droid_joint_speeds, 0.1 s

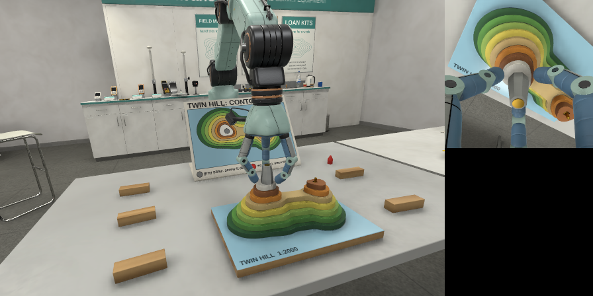R joints 9 52 68 1 56 -104, 626 -100 935, 0 0 -100, -8 100 0, 40, tips 0 -28 146, 24 14 146, -24 14 146. Torso joints 322. Base. Camera 1024 -304 1128, -92 25 -28, 28 96 -5

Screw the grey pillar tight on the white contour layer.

[0.02, 0.06, -0.13, 0.04, 0.15, -2.08, 0.72, 0.000, 0.000, 0.000, 0.000, 0.000, 0.000, 0.000, 0.000, 0.000, 0.000, 0.000, 0.000, 0.00]
